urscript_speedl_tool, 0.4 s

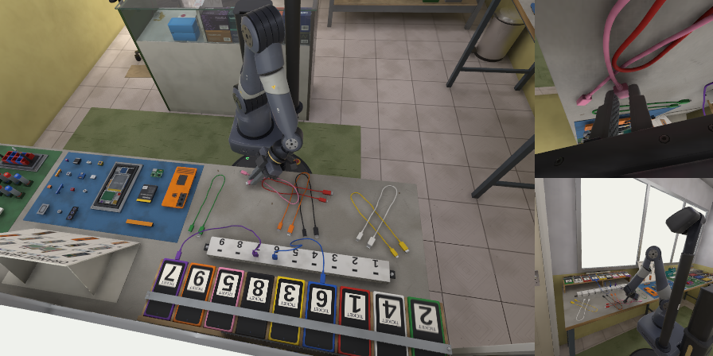R -124 886 562, -67 71 -23, 34 0 -94, 15. Base. Camera 908, -7 84 54, 100 8 0

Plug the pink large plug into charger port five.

speedl(in_tool([-0.131, 0.016, -0.120, -0.02, -0.02, -0.01]), a=5)
rq_move(255)
set_base([0.000, 0.000, 0.000])
